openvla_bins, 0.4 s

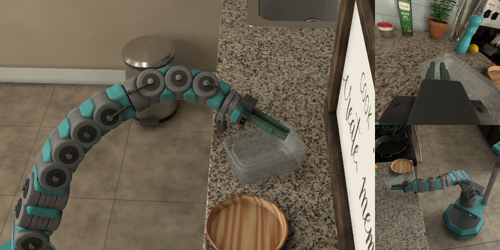R 248 21 1616, 86 50 -12, -42 55 -72, 12. Camera 2108, -4 -73 -68

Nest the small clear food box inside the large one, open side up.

126 122 124 126 130 126 41
